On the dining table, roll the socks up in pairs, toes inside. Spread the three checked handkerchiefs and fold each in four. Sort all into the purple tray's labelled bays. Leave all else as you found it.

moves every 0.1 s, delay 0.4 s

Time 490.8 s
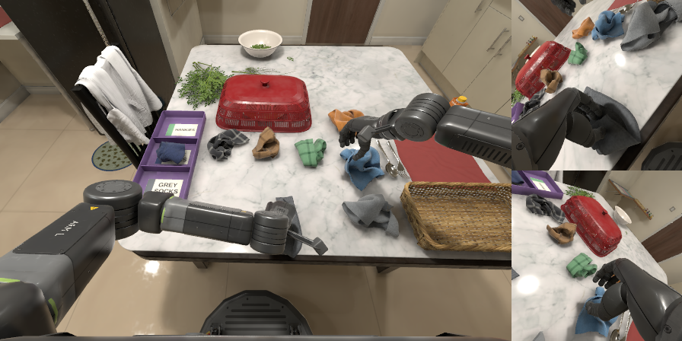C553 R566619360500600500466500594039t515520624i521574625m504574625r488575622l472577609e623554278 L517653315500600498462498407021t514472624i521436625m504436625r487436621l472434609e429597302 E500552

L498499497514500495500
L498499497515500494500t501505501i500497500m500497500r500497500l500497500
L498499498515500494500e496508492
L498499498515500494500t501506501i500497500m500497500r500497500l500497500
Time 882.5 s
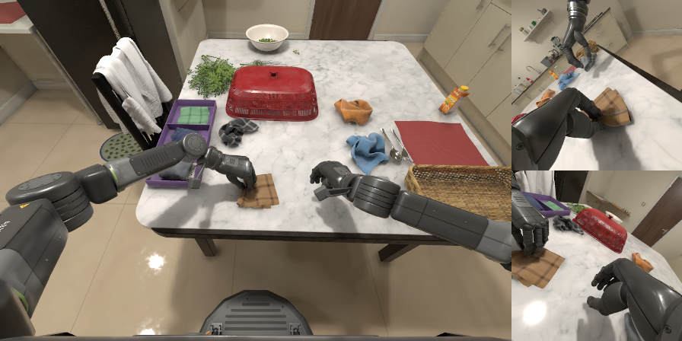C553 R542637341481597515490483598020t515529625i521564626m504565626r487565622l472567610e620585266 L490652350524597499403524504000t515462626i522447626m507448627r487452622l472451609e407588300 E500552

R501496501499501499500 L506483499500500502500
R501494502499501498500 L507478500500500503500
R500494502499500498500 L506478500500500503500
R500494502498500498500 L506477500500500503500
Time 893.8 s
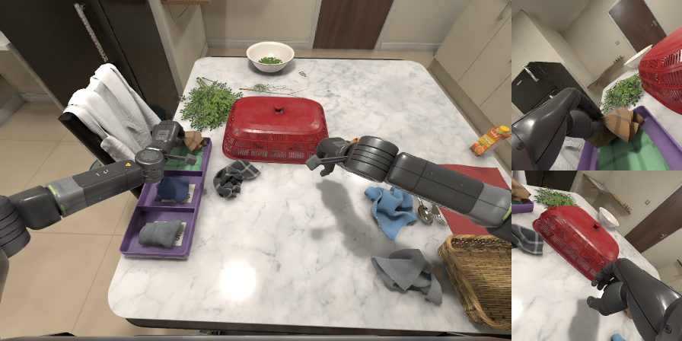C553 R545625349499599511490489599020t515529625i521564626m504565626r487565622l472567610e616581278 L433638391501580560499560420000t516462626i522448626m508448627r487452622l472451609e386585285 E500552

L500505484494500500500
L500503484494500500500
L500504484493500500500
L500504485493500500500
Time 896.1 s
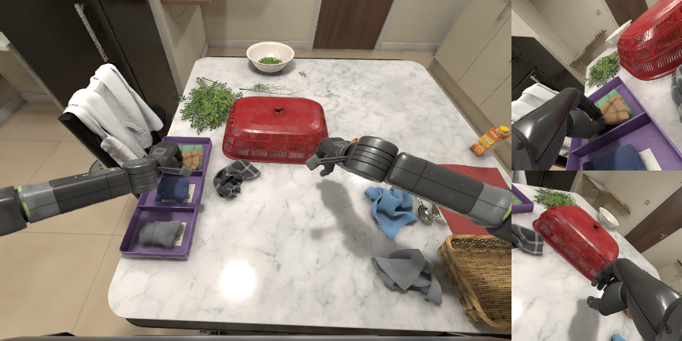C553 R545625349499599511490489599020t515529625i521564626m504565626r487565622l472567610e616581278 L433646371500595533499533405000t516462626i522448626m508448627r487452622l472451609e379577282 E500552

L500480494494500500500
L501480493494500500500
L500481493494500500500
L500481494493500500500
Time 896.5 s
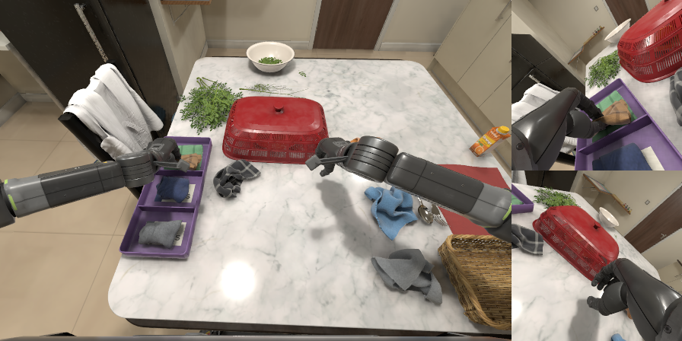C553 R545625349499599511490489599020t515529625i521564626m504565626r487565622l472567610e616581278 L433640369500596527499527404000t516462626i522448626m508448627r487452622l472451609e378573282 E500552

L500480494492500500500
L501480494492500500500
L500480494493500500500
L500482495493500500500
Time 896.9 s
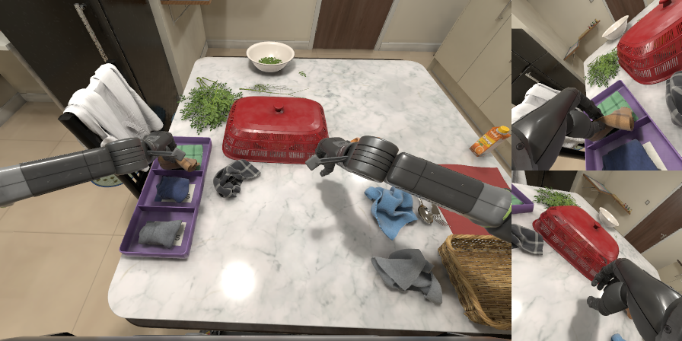C553 R545625349499599511490489599020t515529625i521564626m504565626r487565622l472567610e616581278 L433632366500598518499518402000t516462626i522447626m508448627r487452622l472451609e375565282 E500552

L500483495493500501500
L500485496493500500500e501488504
L501487497493500500500
L500490498495500500500
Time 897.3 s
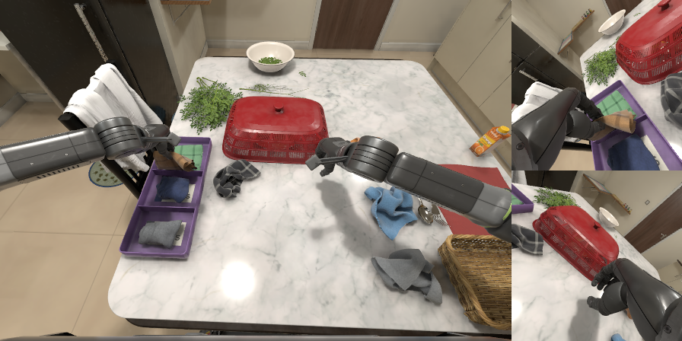C553 R545625349499599511490489599020t515529625i521564626m504565626r487565622l472567610e616581278 L432624363500600507499507400000t516462626i522447626m508448627r487452622l472451609e375560283 E500552

L501494498497500500500
L500497499
hold
hold
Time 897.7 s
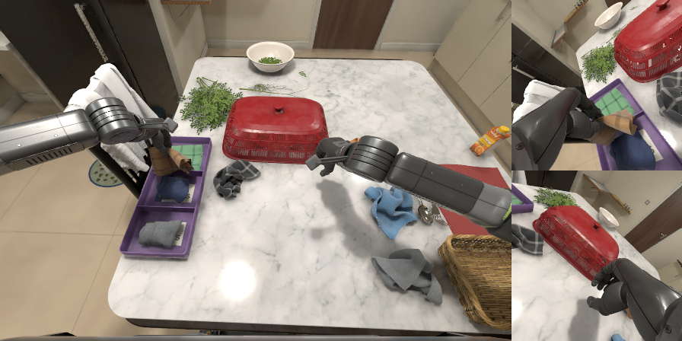C553 R545625349499599511490489599020t515529625i521564626m504565626r487565622l472567610e616581278 L433620362500600498499498400000t516462626i522447626m508448627r487452622l472451609e375557284 E500552

hold
hold
hold
L500499498
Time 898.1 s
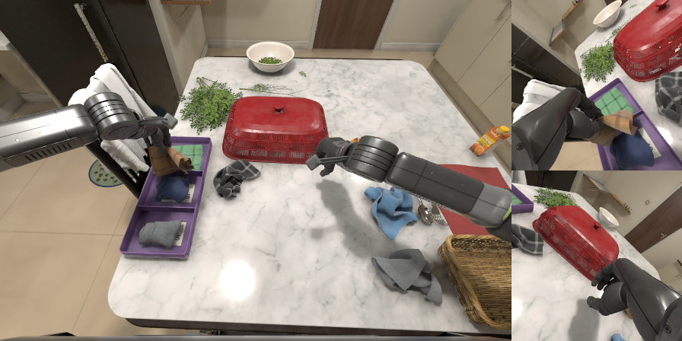C553 R545625349499599511490489599020t515529625i521564626m504565626r487565622l472567610e616581278 L433619362500600497499497400000t516462626i522447626m508448627r487452622l472451609e375556284 E500552

hold
hold
hold
hold
hold
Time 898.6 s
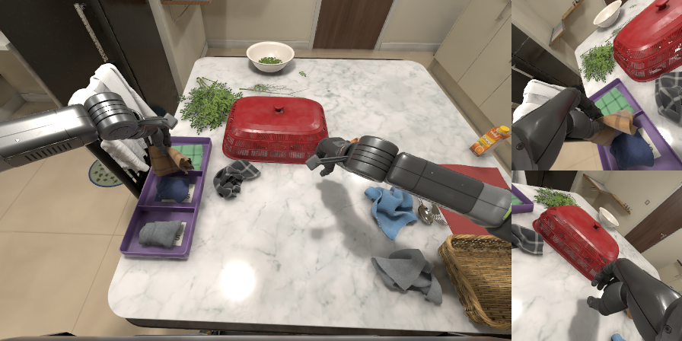C553 R545625349499599511490489599020t515529625i521564626m504565626r487565622l472567610e616581278 L433619361500600497499497400000t516462626i522447626m508448627r487452622l472451609e375556284 E500552

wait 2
L501504500499501500500
L501509500497501500500
L501512501497500500500
L500511502497500500500
L500511502497500501500
L501510502496500501500
L501509505496500500500
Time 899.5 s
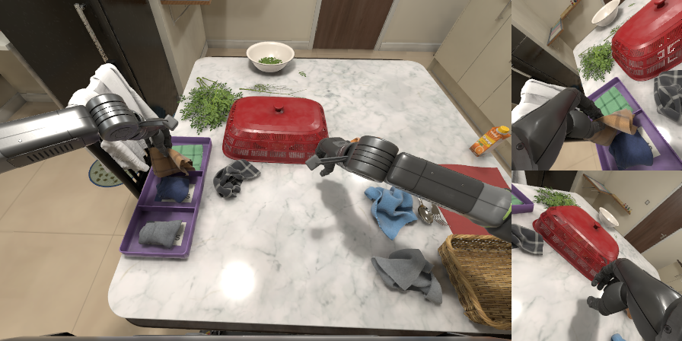C553 R545625349499599511490489599020t515529625i521564626m504565626r487565622l472567610e616581278 L433621362500600495498495400000t516462626i522447626m508448627r487452622l472451609e376557285 E500552

L500509508496500500500
L500509512496500500500
L500508515496500500500
L500508516495500500500
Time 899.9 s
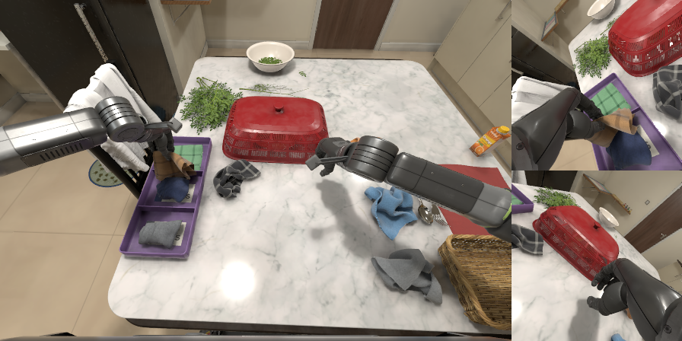C553 R545625349499599511490489599020t515529625i521564626m504565626r487565622l472567610e616581278 L433627363499599489498489401000t516462626i522447626m508448627r487452622l472451609e379559288 E500552

L501508517495500500500e516501516
L501509518496500500500e517501516
L500508518497500500500
L500509518496500500500
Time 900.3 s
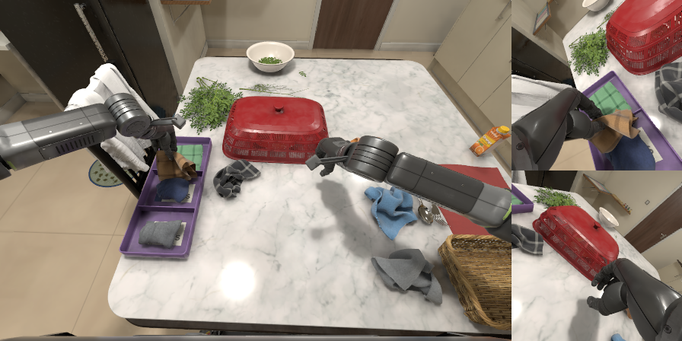C553 R545625349499599511490489599020t515529625i521564626m504565626r487565622l472567610e616581278 L433630367500599484498484401000t516462626i522447626m508448627r487452622l472451609e382560292 E500552

L500510518496500500500
L500510518496500501500
L500509517497500501500
L500507515498500500500
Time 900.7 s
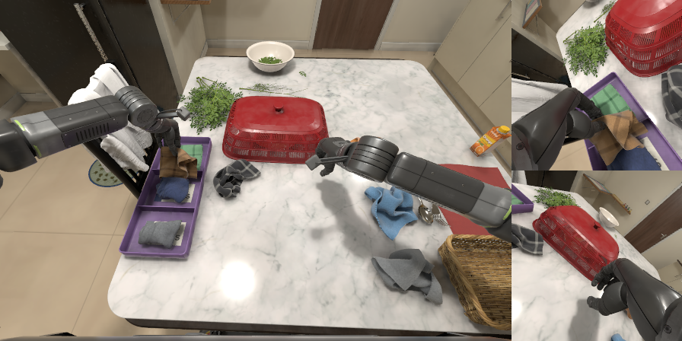C553 R545625348499599511490489599020t515529625i521564626m504565626r487565622l472567610e616581277 L433634374500597477498477403000t516462626i522447626m508448627r487452622l472451609e389561298 E500552

L500506514499500500500
L500505513499500500500
L500505512499500500500
L500504511498499500500
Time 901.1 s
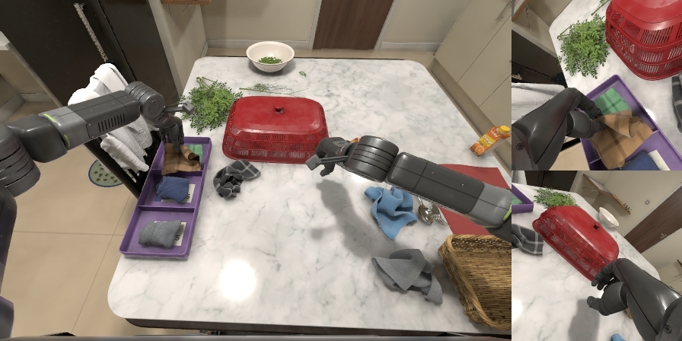C553 R545625348499599511490489599020t515529625i521564626m504565626r487565622l472567610e616581277 L433639382499596471498471404000t516462626i522447626m508448627r487452622l472451609e400565305 E500552

L500504510
L500505509499500500500
L500505508
L500505508499500500500
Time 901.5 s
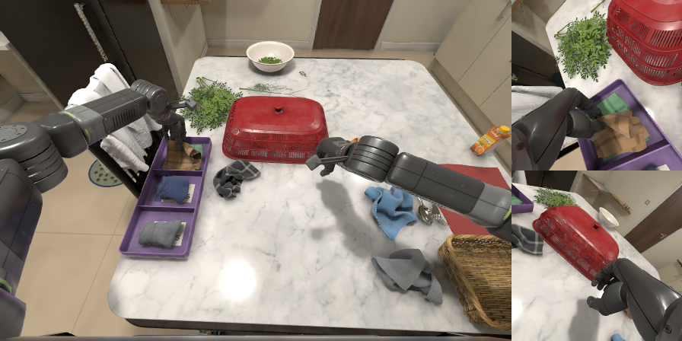C553 R545624348499599511490489599020t515529625i521564626m504565626r487565622l472567610e616581277 L433642388500595468498468405000t516462626i522447626m508448627r487452622l472451609e408567309 E500552

L500505507
hold
L500501500
L499499499
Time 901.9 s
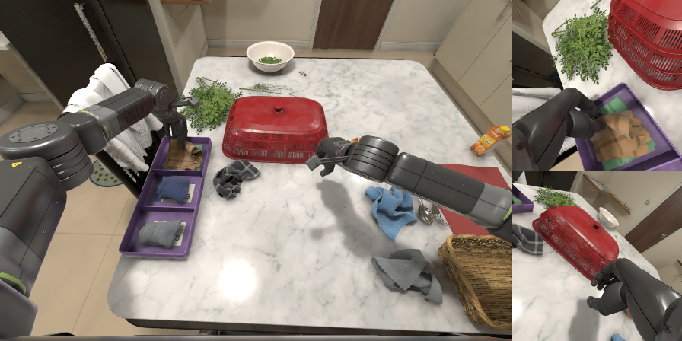C553 R545625348499599511490489599020t515529625i521564626m504565626r487565622l472567610e616581277 L433644392500594467498467406000t516462626i522447626m508448627r487452622l472451609e417569312 E500552

hold
hold
hold
hold
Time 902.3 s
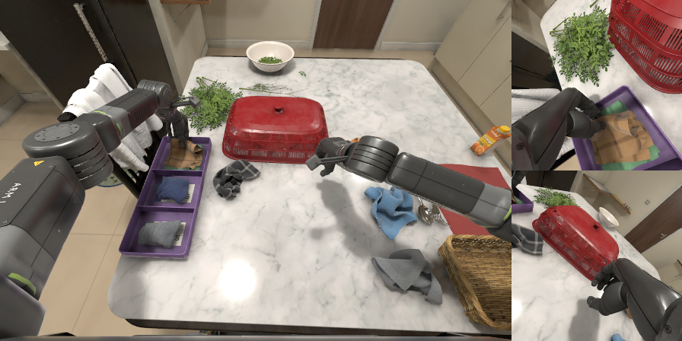C553 R545625348499599511490489599020t515529625i521564626m504565626r487565622l472567610e616581277 L433646393500594466498466406000t516462626i522447626m508448627r487452622l472451609e421570313 E500552

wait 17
L499500497506500501500
L499502495511500501500
L498503493514500500500
L499501495514500499500t503463482i498518492e469496487
L500500497513500499500t502471487i498513494m497510494r500498500l500498500
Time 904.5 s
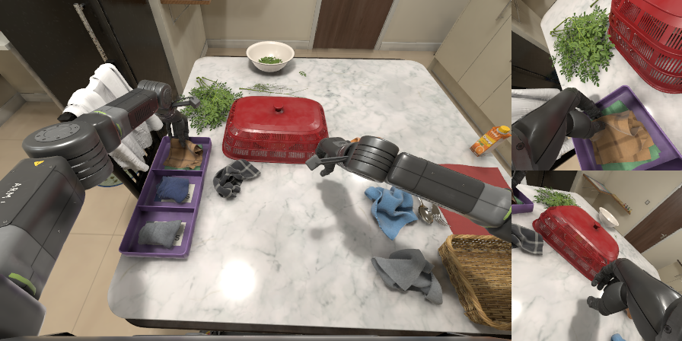C553 R545625348499599511490489599020t515529625i521564626m504565626r487565622l472567610e616581277 L433646394499594467499467406000t516462626i522447626m508448627r487452622l472451609e421570313 E500552

L501500498511500499500t501485495i500506498m497504497r500496500l499496500
L501501499510500500500t500502499i501495500m498494499r501494499l500488501
L500500500510500500500t500498499i501500499m499499498r500496500l501495500
L500499500510500500500t500504499i501495499m500493498r500492500l501494500
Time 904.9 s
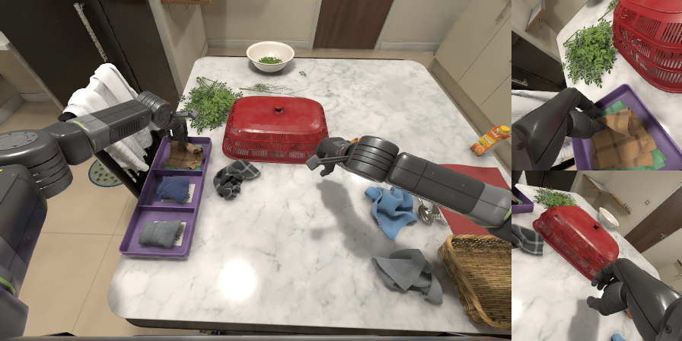C553 R545624348499599511490489599020t515529625i521564626m504565626r487565622l472567610e616581277 L433647393499599488499488401000t515462625i519447626m506448627r487452622l472451609e404569306 E500552

L500499500510500500500t500502499i501498499m500498499r500496500l501498500
L501499499512500500500t500507499i500492500m500493500r500492500l500493500
L501498499514500500500t500503500i500497500m500498500r500497500l500496500
L500497498516500499500t500506501i500494501m500494501r500494500l500493500
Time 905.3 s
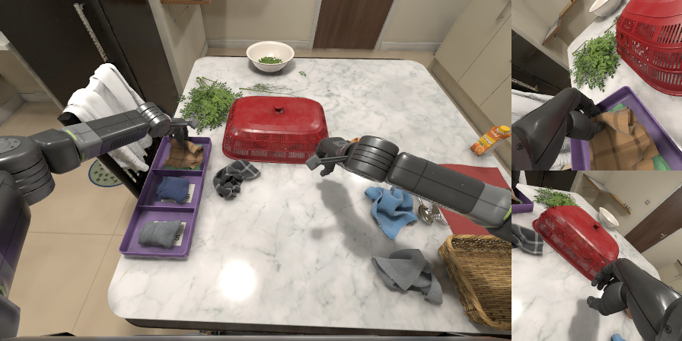C553 R545625348499599511490489599020t515529625i521564626m504565626r487565622l472567610e616581277 L433647394499600502499502400003t515462625i521444625m504444625r488445622l472443609e399570303 E500552

L500496499517500499500i500497500m500496500l500496500
L500496499516501500500t500505500i500495500m500495500r500495500l500495500
L500496500515501500500e496519486
L499497503511500500500e500513492
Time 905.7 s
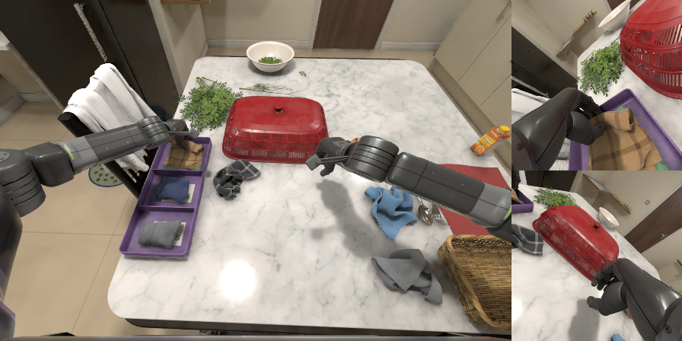C553 R545624348499599511490489599020t515529625i521564626m504565626r487565622l472567610e616581277 L433647394499598518499518402013t515467624i521439625m504439625r488439621l472437609e396573300 E500552

L500498507506500500500
L501498510
L500499511502500500500
L500498509
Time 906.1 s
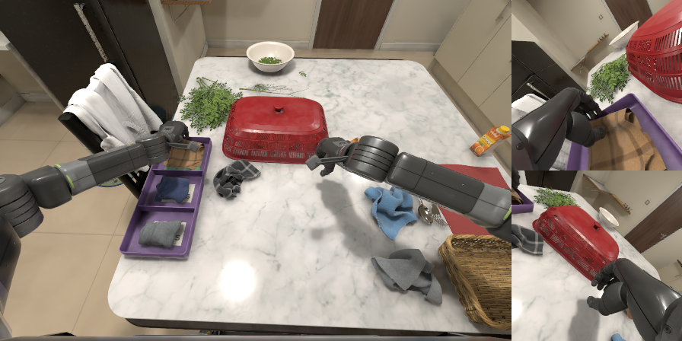C553 R545625349499599511490489599020t515529625i521564626m504565626r487565622l472567610e616581278 L433646396500592540498540408024t515473624i521434625m504434625r488433621l472431609e392582293 E500552

L500498506t500499500i500499500
L500494504499500500500i500501500
L500491501496500500500l500501500
L500485500494500501500t501496499m500501500
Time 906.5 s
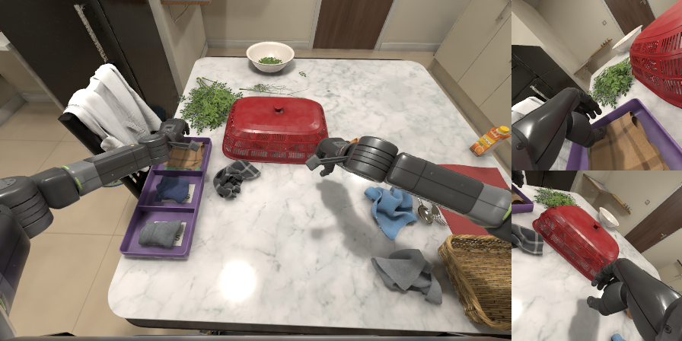C553 R545625348499599510490489599020t515529625i521564626m504565626r487565622l472567610e616581277 L434646400501590543498543410024t515473624i521433625m504434625r488433621l472431609e394583294 E500552

L500482499493500501500t500499500r500501500
L500480499493500500500t500497500i500501500
L500479498493500500500t500501500
L499479495492499500500t500498500i500502500m500501500
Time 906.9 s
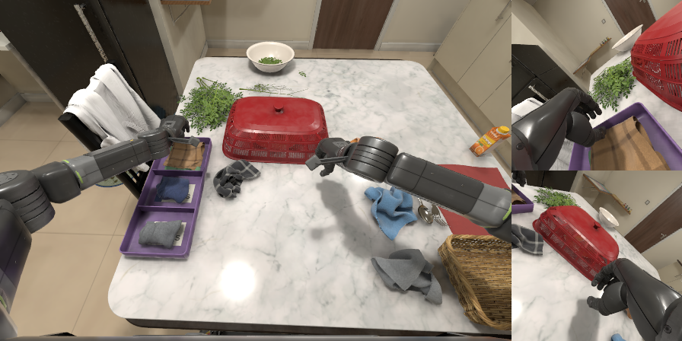C553 R545625348499599511490489599020t515529625i521564626m504565626r487565622l472567610e616581277 L433643401500592539498539408022t515471624i521434625m504434625r488433621l472432609e395579297 E500552

L500480490491500500500t500501500i500499500m500499500l500501500
L500480482490500500500i500500501m500501500e491475501
L500480475489500500500i500499500m500500501r500501500
L499480469489500500500i500501500m500501500
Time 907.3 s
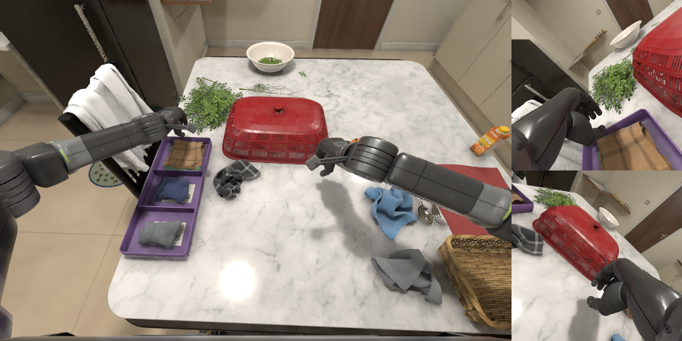C553 R545625348499599511490489599020t515529625i521564626m504565626r487565622l472567610e616581277 L433636400500595530498530405020t515470624i521435625m504435625r488434621l472432609e394572299 E500552

L499481467490500500500
L499487478493500500500
L500494491
hold
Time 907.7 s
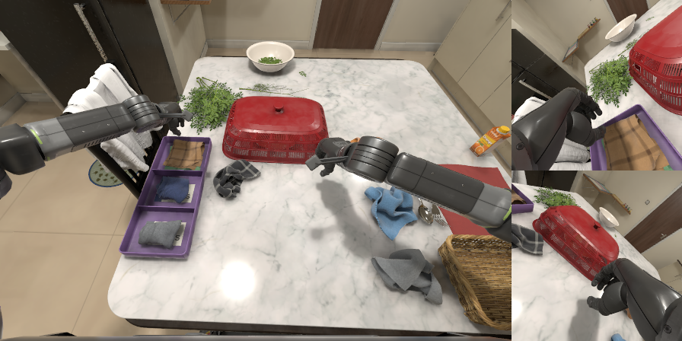C553 R545625348499599511490489599020t515529625i521564626m504565626r487565622l472567610e616581277 L433627390500599515498515401020t515470624i521435625m504435626r488435621l472433609e388561297 E500552

hold
hold
L500499499
R498499499500499500500t500499500i500501500m500501500r500501500l500501500 L500498497501501500500t500501500i500499500m500499500r500499500l500499500
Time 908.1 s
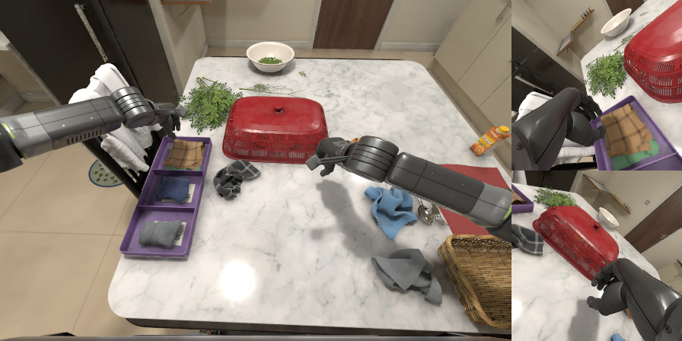C553 R545625349499599511490489599020t515529625i521564626m504565626r487565622l472567610e616581278 L433624385500600508498508400020t515471624i521436625m504436625r488435621l472433609e385558296 E500552

R488500501501494499500i500502500r500502500l500502500 L502493487501507500500
R477500502501489498500i500501500r500501500l500501500 L505488476501514500500t500502500i500498500m500498500r500498500l500498500
R470501503501486498500t500497500i500502500m500502500r500502500l500502500 L507486470502517499500e481489481
R469502504502485498500t500499500i500501500m500501500r500501500l500501500 L508488469502518499500t500502500i500498500m500498500r500498500l500498500
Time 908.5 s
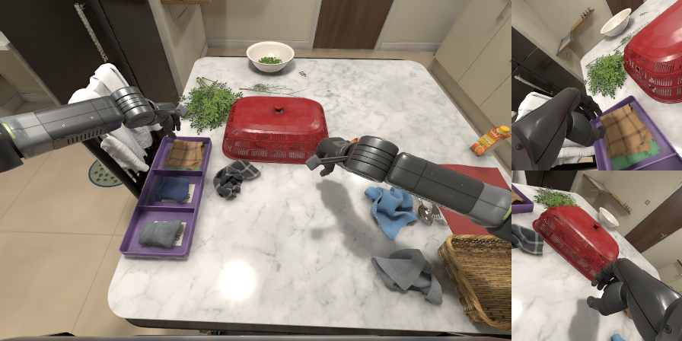C553 R545625348499599511490489599020t515529625i521564626m504565626r487565622l472567610e616581277 L433624385500600508498508400020t515471624i521436625m504436625r488435621l472433609e385558295 E500552

R469504505502485498500t500496500i500503500m500503500r500503500l500503500 L509491471502518499500
R470504506502485498500t500499500i500501500m500501500r500501500l500501500 L511493472501518499500t500502500
R470506506502486498500t500496500i500504500m500504500r500504500l500504500 L512496474501516499500r500499500
R471508507503486499500t500499500i500501500m500501500r500501500l500501500 L513498475501515499500i500499500m500499500l500499500
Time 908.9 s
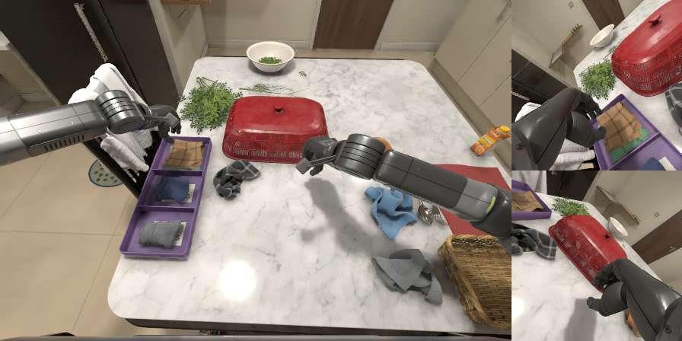C553 R535625350499599511475489596024t515527625i521566626m504566626r487567622l472569610e612583281 L436620375502599511480511403024t515472624i521434625m504434625r488433621l472431609e380556290 E500552

R471511508503487499500t500496500i500504500m500504500r500504500l500504500e483503513 L515499476501514499500
R472513508503487499500t500499500i500501500m500501500r500500499l500501500 L517499477502514499500m500499500r500499500
R471516509503487500500t500496500i500504500m500504500r500504500l500504500 L518499477502514499500
R471519510503487500500t500499500i500501500m500500499r500501500l500501500 L519500477501514499500t500501500i500499500m500499500r500499500l500499500
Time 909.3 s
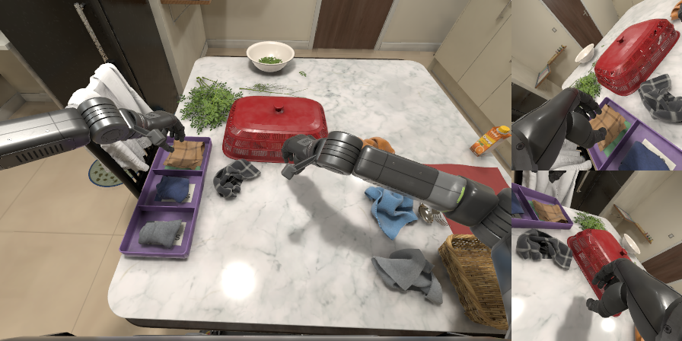C553 R523628353500599514455487588030t515524625i521569626m504569626r487570622l472572610e606585288 L440618365506599512457513411027t515474624i521432625m504433625r488432621l472430609e374553283 E500552

R472521511503487500500t500496500i500503500m500504500r500504500l500504500 L520499479501514499500
R475520510503488499500m500503500 L520499482501513499500
R484513506503493500500t500497499i500502500 L514499488501508499500
hold
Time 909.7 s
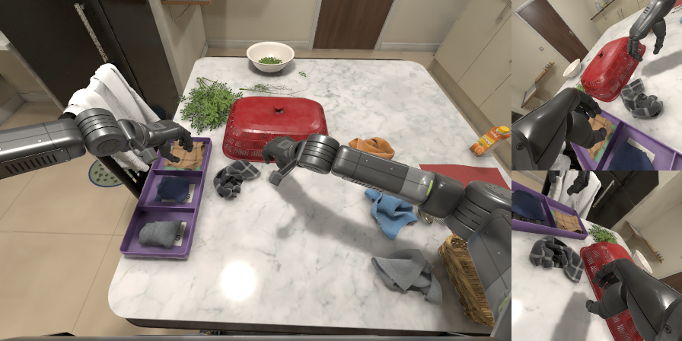C553 R511634357498598518439485578036t515522625i521573626m504572626r487573622l472575610e598587293 L447618355509599513440516422028t515474624i521432625m504431625r488431621l472429609e372553280 E500552

hold
R502498499500500500500
hold
R501499500
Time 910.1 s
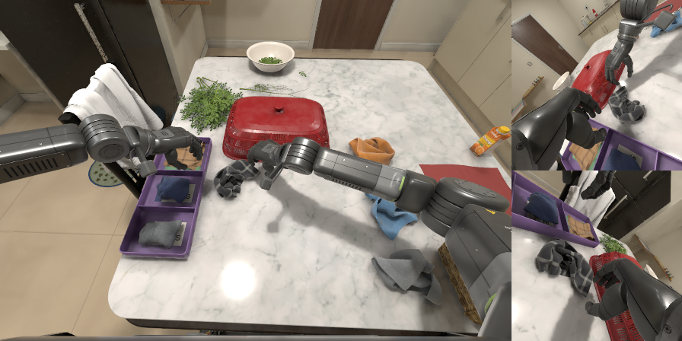C553 R502642361496598521429483568042t515518625i521575626m504575626r487576622l472578610e590590297 L453619349512598513429518431029t514475624i521431625m504431625r488430621l472428609e372553279 E500552

R500500500t500501501i500499500m500499500r500499500l501499500
R499501501499500500500
R498503501499499500500t500501500
R498503502499499500500
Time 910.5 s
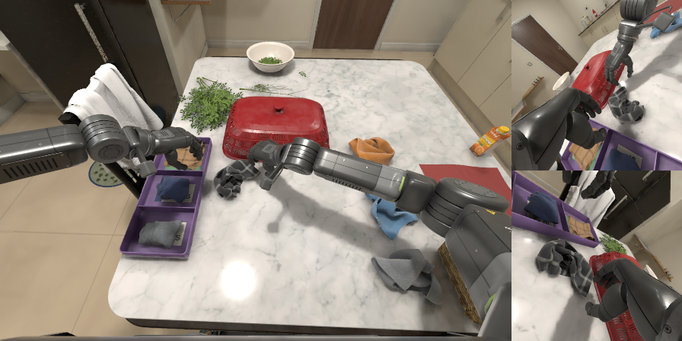C553 R502641361496598521429483568042t515518624i521575626m504575626r487576622l472578610e590590297 L453618349512598513430518431029t514475624i521431625m504431625r488430621l472428609e372553279 E500552

R498504502499499499500
R498504502498499499500
R498504501
R498504501499499500500t500501500i500499500m500499500r500499500l500499500
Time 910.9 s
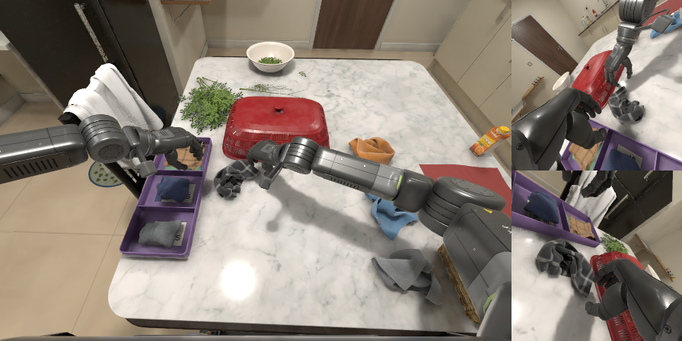C553 R501643362496598519428484568040t515519625i521574626m504574626r487575622l473577610e589590298 L453618349513598513430518431029t514475624i521431625m504431625r488430621l472428609e372553279 E500552

R498504501499499500500
R499504502498499499500
R499504502
R499504502498499500500
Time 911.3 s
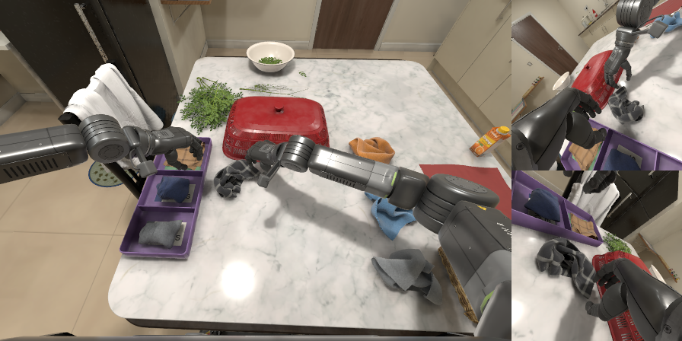C553 R500645363497598517427486567040t515519624i521574626m504574626r487575622l473577610e587589299 L453619349513598513430518431029t514475624i521431625m504431625r488430621l472428609e372553279 E500552

R498504501498499500500
R499504501t500501500i500499500m500499500r500499500l500499500
R499505501499500499500
R500505501499500499500
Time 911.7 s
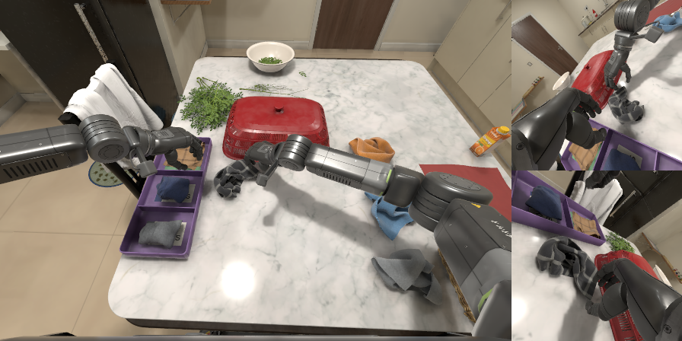C553 R499647364498599515426488567039t515520624i521573626m504574626r487574622l473576610e585589300 L453618349513598513430518431029t514475624i521431625m504431625r488430621l472428609e372553279 E500552

R499504501499500499500
R499504500
R499505501499500499500t500501500
R500505500498500499500e496497504
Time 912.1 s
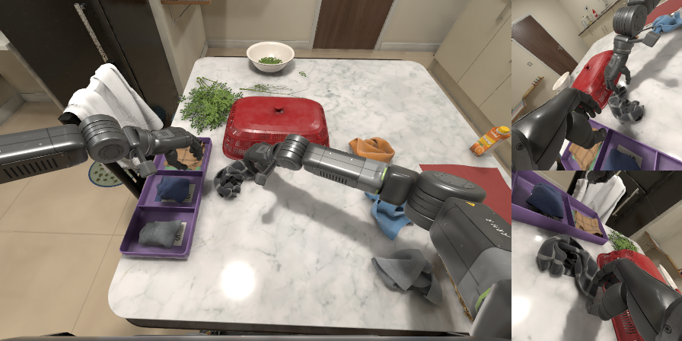C553 R498649364498599513426490566037t515520624i521572626m504573626r487573622l473576610e583589301 L453618349513598513430518431029t514475624i521431625m504431625r488430621l472428609e372553279 E500552

R500504500
R500504501499500500500
R500505500498500500500
R500504500
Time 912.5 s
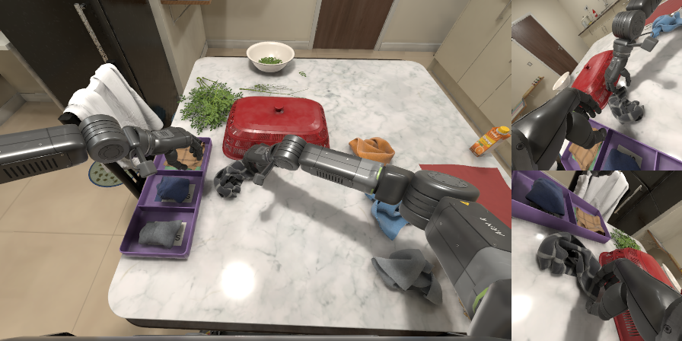C553 R498652365500599511426492566037t515521624i521572626m504573626r487573622l473575610e581590301 L453618349513598513430518431029t514475624i521431625m504431625r488430621l472428609e372553279 E500552

hold
hold
hold
hold
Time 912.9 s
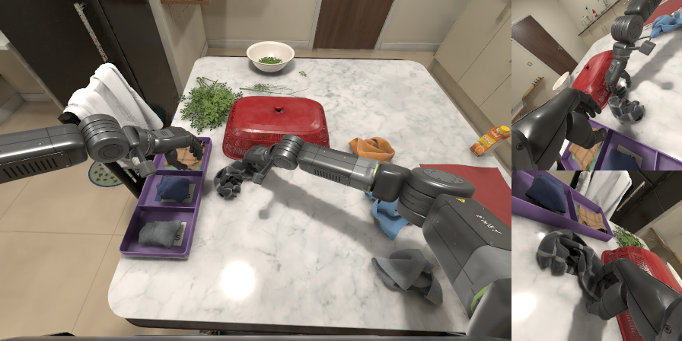C553 R498654365500600508426495567036t515521624i521572626m504573626r487573622l473575610e579589302 L453618349513598513430518431029t514475624i521431625m504431625r488430621l472428609e372553279 E500552

hold
R501500499
hold
R502500499
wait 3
R501500499500500499500i500499500m500499500r500499500l500499500
R501501499
R500501500499500498500t500502500i500498500r500496500l500497500
R500501500499500498500t500501500i500499500m500499500r500499500l500499500
R501501500499499498500i500499500r500497500l500497500
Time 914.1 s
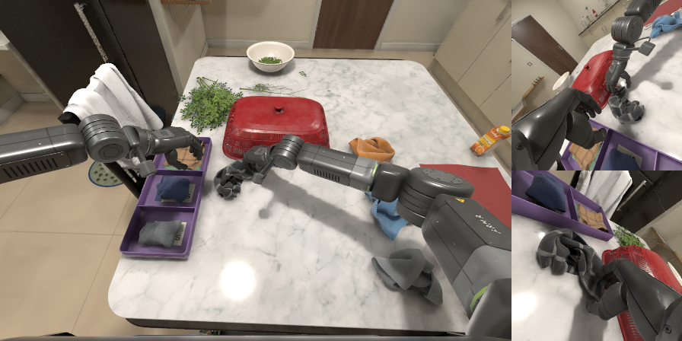C553 R498654365500600508426495567035t515522624i521572626m504573626r487573622l473575610e579589303 L453618349513598513430518431029t514475624i521431625m504431625r488430621l472428609e372553279 E500552

R501501499t501506499i500496499m500498499r500495500l500494500
Rt501513498i500493499m500496499
Rt502521494i500489497m500494498
R502501498t502525491i500486496m500492498r500497500l500497499
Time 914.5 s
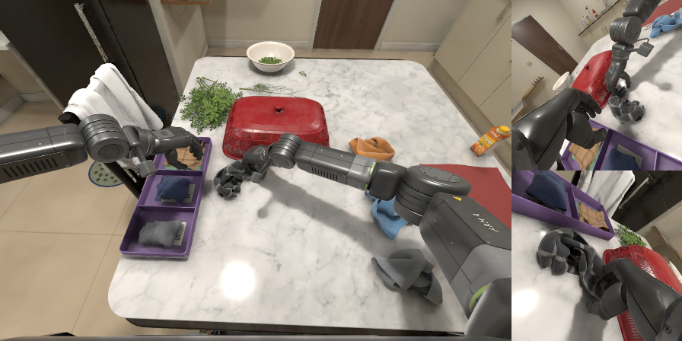C553 R497654365503600507426498567034t515522624i521571626m504572626r487570621l473573610e578589303 L453618349513598513430518431029t514475624i521431625m504431625r488430621l472428609e372553280 E500552

Rt501516495r500497500l500497500
Rt500503500i500496500r500496500l500496500
R501500499t500496503i500499501m500499501r500496500l500496500
Rt499493503i500500501r500496500l500496500
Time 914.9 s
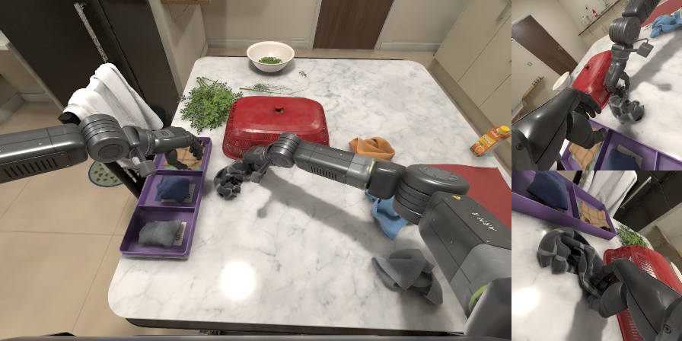C553 R498655365504600506425499566016t516534622i521564624m504567624r487566621l472568610e577588304 L453618349513598513430518431029t514475624i521431625m504431625r488430621l472428609e372553279 E500552

R501501500t499493503r500497500l500497500
Rt499494502i500501501m500500501r500497500l500497500
R502502499t500495502i500503502
Rr500499500l500499500
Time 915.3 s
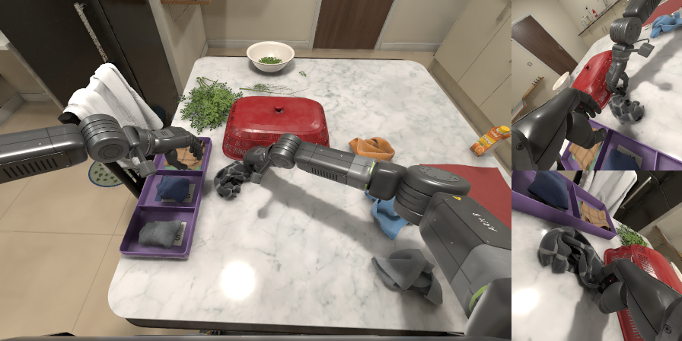C553 R498655365504600507425498566001t516544620i521558623m504562623r487561622l472563609e578589303 L453618349513598513430518431029t514475624i521431625m504431625r488430621l472428609e372553279 E500552

Rt500494502i500506502m500501501r500503500l500503500
R502502499t499492502i500508502m500503501r500507500l500507500
Rt499491501i500509501m500503500r500508500l500507500
R502502499t499491502i500508501l500506500
Rt500492502i500507501
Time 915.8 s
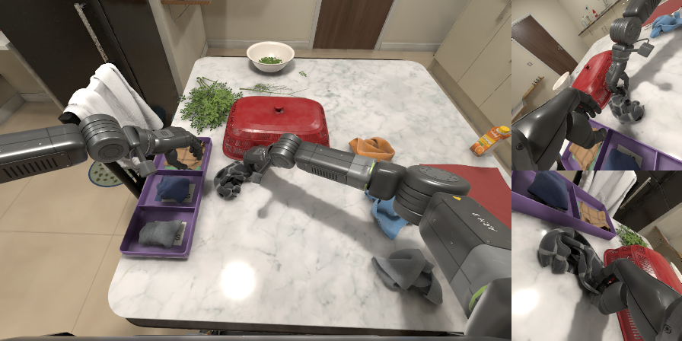C553 R498655365503600507425498566007t516537623i521557624m504562625r487558622l472560609e578589304 L453618350513598513430518431029t514475624i521431625m504431625r488430621l472428609e372553280 E500552

R502501498m500499500r500499500l501500500
R503502498m500499500r500499500l500499500
R503502498t500498500i500501500m500501500r500497500l500497500
R503502498t501505499i500497500m500499500r500496500l500495500
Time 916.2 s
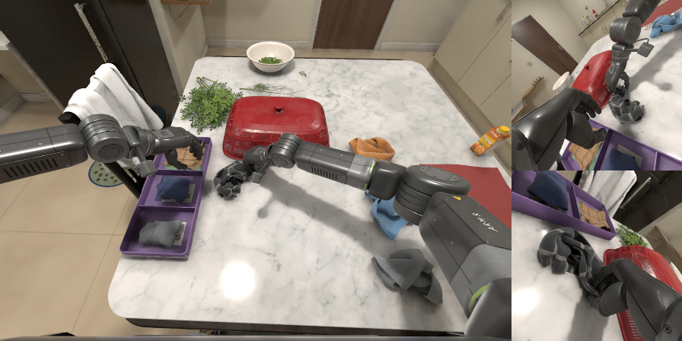C553 R498655365503600507425498566017t515532623i521564625m504565625r487566622l472567609e578588304 L453618349513598513430518431029t514475624i521431625m504431625r488430621l472428609e372553280 E500552

R503502498t501511497i500493498m500498499r500496500
Rt502517494i500489497m500496498
Rt502519493i500488496m500495498
R503501498t501512495i500493498
Rt501512495i499492498m500496499r500499500l500499500
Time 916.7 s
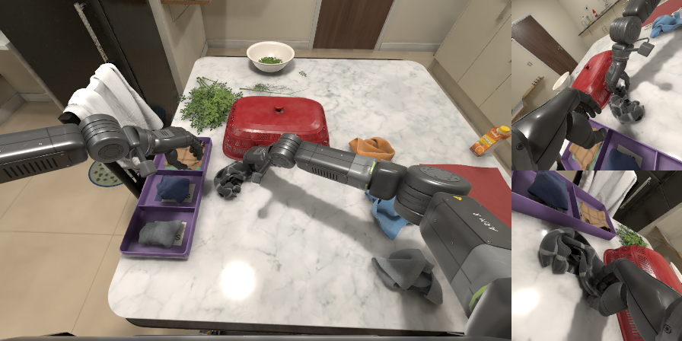C553 R498654365503600507425498566019t515531624i521567625m504565625r487563622l472565609e578588303 L453618349513598513430518431029t514475624i521431625m504431625r488430621l472428609e372553279 E500552

hold
R503501499t501510496r500498500l500498500
R503501499t501508497i500492498m501498500r500498500l500498500
Rt501505498i500494498r500498500
